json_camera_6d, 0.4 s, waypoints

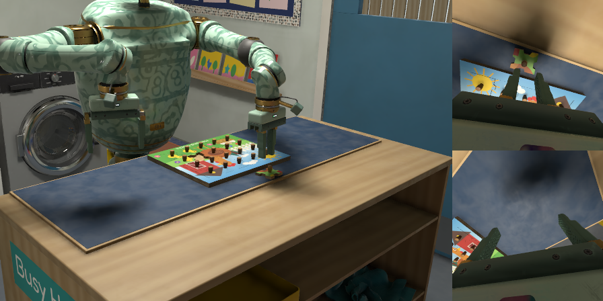R -265 -12 1263, -3 94 34, -94 9 -32, 110. L 110 4 1437, 0 95 31, -66 24 -72, 29. Base. Camera 560, 3 -94 -34
{"right": {"position": [-0.265, -0.012, 1.263], "rotation": [0.332, 0.330, -0.884, -0.943, 0.087, -0.322], "gripper": 0.110}, "left": {"position": [0.110, 0.004, 1.437], "rotation": [0.755, 0.206, -0.622, -0.656, 0.238, -0.717], "gripper": 0.029}, "base": [0.000, 0.000, 0.000]}

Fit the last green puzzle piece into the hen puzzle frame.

{"right": {"position": [-0.265, -0.012, 1.263], "rotation": [0.332, 0.330, -0.884, -0.943, 0.087, -0.321], "gripper": 0.110}, "left": {"position": [0.121, 0.021, 1.445], "rotation": [0.783, 0.196, -0.590, -0.622, 0.248, -0.743], "gripper": 0.029}, "base": [0.000, 0.000, 0.000]}
